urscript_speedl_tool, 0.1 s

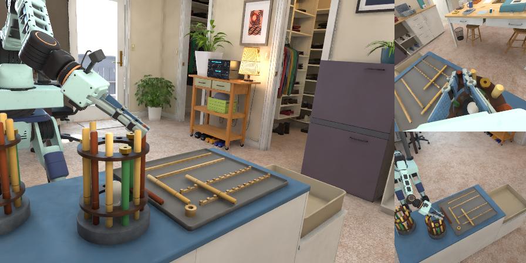R -126 173 656, 82 58 -3, -3 -1 -100, 15. Base. Camera 1131, 2 25 97, 100 -7 0

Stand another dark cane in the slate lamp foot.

speedl(in_tool([-0.006, 0.001, 0.003, 0.00, 0.00, 0.00]), a=5)
rq_move(255)
set_base([0.000, 0.000, 0.00])
